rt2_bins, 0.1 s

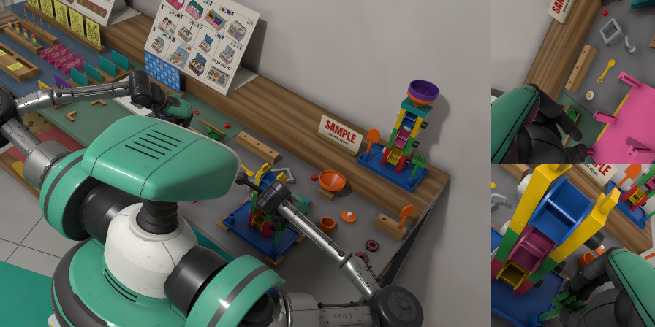R 429 -68 126, 0 2 -100, 100 3 0, 2, tips 15 37 124, 24 54 125, 6 53 125, -11 43 56, -22 42 51. L 440 318 198, 11 23 -97, -91 41 -1, 0, tips 15 -37 124, 16 -57 126, 6 -44 74, -10 -40 66, -21 -39 59. Base. Camera -321 -446 1079, 61 42 -67, 63 -77 10

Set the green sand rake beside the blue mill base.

0 128 128 126 128 128 128 255 128 128 128 128 128 128 128 128 128 128 128 128 128 128 128 128 128 128 128 128 128 255 128 128 128 128 128 128 128 128 128 128 128 128 128 128 128 128 128 128
